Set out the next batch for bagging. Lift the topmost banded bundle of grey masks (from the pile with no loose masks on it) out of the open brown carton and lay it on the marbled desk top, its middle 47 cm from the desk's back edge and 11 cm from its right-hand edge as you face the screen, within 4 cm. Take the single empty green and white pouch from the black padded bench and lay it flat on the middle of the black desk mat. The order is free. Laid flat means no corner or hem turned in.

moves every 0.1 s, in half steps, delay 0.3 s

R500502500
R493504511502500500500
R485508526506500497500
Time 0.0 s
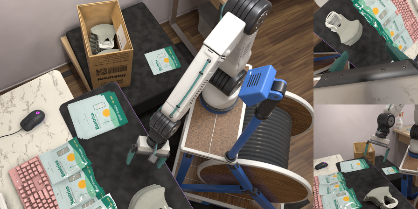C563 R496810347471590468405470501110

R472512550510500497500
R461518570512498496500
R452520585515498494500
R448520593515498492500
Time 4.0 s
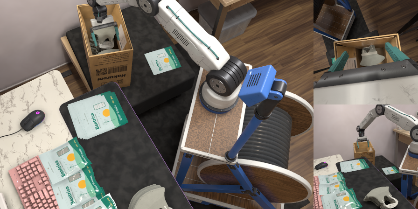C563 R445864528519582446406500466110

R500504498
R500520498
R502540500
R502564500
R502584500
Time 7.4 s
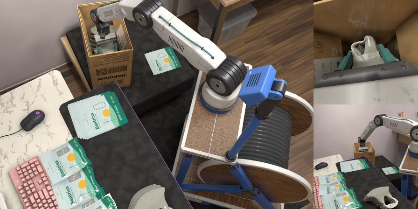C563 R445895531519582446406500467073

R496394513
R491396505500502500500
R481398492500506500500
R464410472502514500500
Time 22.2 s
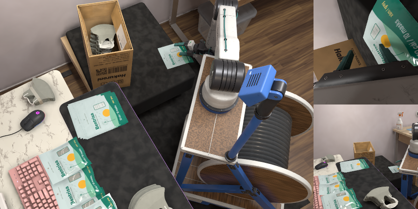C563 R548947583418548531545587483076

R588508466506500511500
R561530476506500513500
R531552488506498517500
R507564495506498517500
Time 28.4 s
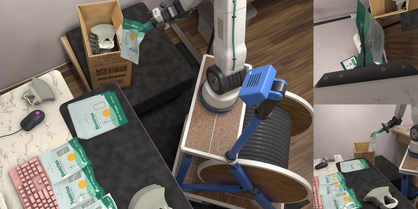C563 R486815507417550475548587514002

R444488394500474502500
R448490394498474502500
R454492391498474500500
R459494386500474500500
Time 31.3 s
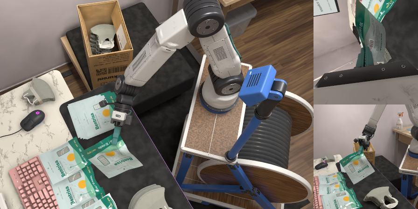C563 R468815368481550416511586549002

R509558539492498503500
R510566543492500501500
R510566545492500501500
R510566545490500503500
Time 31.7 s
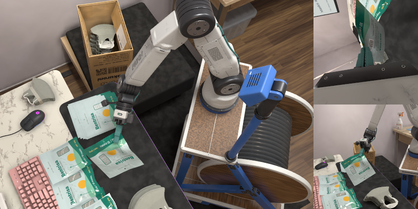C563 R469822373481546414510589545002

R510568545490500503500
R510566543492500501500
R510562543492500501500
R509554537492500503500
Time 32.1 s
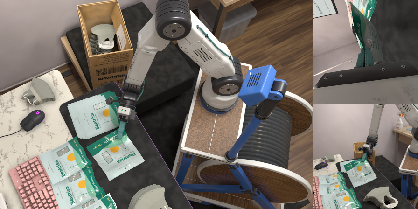C563 R471836383480540410509592539002

R506544531
R505532526
R505522522
R504512512
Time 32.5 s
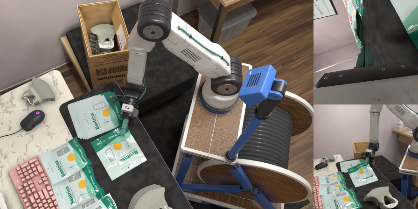C563 R473849392479534408507594533002

hold
R500502500
hold
hold
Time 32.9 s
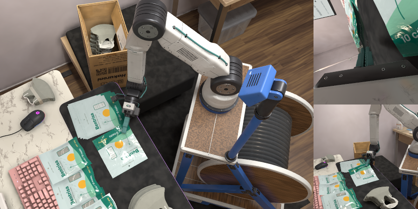C563 R474852395479534408507594534002

R500502500500500500540
R500502500500500500540
R500502500498500500540
R500502500498500500540
R500502500500500500540
R500502500500500500540
R500502500500500500533
hold
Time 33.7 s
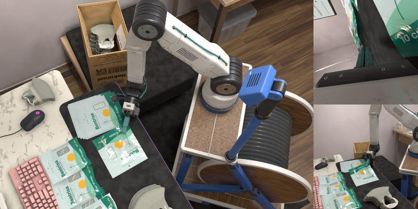C563 R474852395479534408507594533002

hold
hold
hold
hold
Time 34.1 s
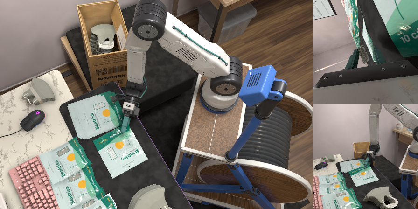C563 R474852395479534408507594533042

R502502502502500500500
R503504510506500499500
R504506518512500496500
R506508528518500496500
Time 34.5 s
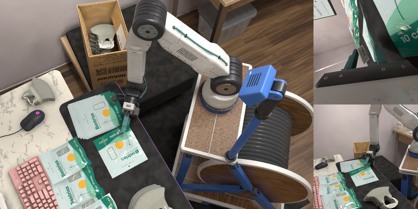C563 R474852395479534408507594533046

R508508533520500495500
R507508535522500495500
R506506533524500495500
R506490528524500495500
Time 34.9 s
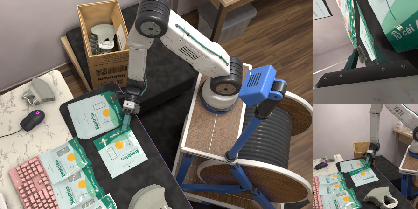C563 R474853399480542411509591541046

R507474521526500495500
R506450515529500494500
R503432510533498492500
R503424508535498491500
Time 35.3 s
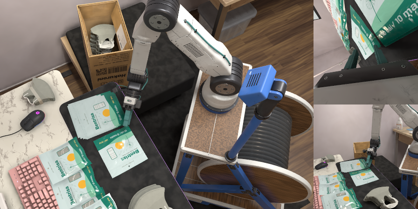C563 R476853406482557420512582555046

R501424508533500492500
R501432510529502494500
R501442508528500494500
R501458506520500495500
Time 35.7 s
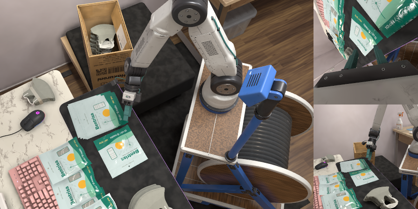C563 R477839409486575436516566574046

R501472504512500496500
R500488502506500497500
hold
hold
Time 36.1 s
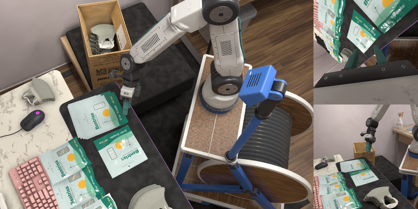C563 R477827410488586451518551584046

hold
hold
hold
hold
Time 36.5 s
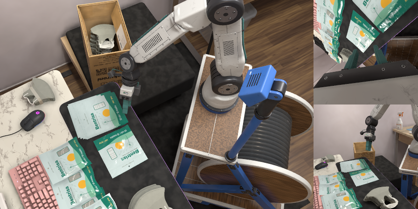C563 R477824411490588454519547586046

hold
hold
hold
hold
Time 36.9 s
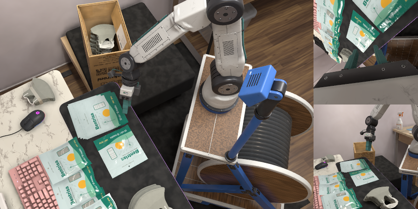C563 R477824411490588454519547586046

hold
hold
hold
hold
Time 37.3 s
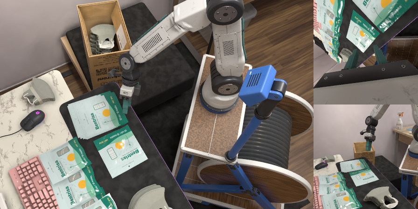C563 R477824411490588454519547586046

done
